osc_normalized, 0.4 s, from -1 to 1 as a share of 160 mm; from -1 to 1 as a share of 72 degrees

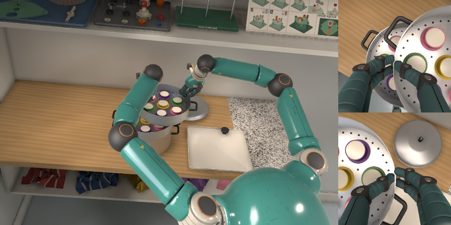R 658 -93 215, 42 -2 -91, -3 -100 1, 0, tips 0 -7 145, 12 7 146, -12 6 146. L 669 138 213, 42 -2 -91, -5 -100 0, 0, tips 0 6 145, 12 -7 146, -12 -8 147. Base. Camera -370 694 1097, 65 -45 -61, -50 -86 10

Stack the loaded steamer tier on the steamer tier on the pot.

[0.007, 0.046, -0.004, 0.000, 0.000, 0.003, 0.99, 0.000, 0.000, 0.000, 0.000, 0.000, 0.000, 0.000, 0.000, 0.000, 0.003, 0.046, -0.003, 0.000, 0.000, 0.003, 1.00, 0.000, 0.000, 0.000, 0.000, 0.000, 0.000, 0.000, 0.000, 0.000, 0.000, 0.000, 0.000]
